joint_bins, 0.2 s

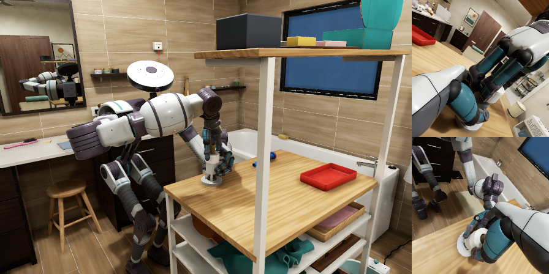R joints 134 45 -81 105 118 -84 -46, 650 -100 128, 8 -18 -98, -32 93 -19, 51, tips 24 21 153, 31 91 154, 6 94 155. L joints 64 18 -27 130 39 -69 79, 656 -99 67, 2 -91 -41, -100 -2 0, 44, tips 23 -23 153, 29 -87 155, 5 -89 154. Torso joints 281. Camera 1319 -942 519, -61 74 -28, 77 63 -2

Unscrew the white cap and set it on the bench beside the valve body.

127 116 127 116 143 97 54 78 128 128 128 128 128 128 128 128 128 128 128 128 128 128 128 128 63 128 128 128 128 128 128 128 128 128 129
